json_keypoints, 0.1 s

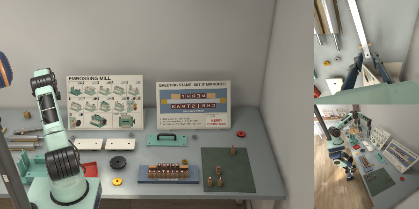R 641 260 865, 0 0 -100, 97 23 0, 30. Base. Camera -854 -426 2015, 81 7 -58, 5 -100 -4
{"arm": {"points": [640.7, 259.6, 985.2, 616.3, 254.3, 865.2, 664.9, 265.8, 865.2]}, "base": [0.0, 0.0, 0.000]}

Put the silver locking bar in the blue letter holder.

{"arm": {"points": [640.6, 259.7, 978.7, 616.3, 254.3, 858.7, 664.9, 265.9, 858.8]}}
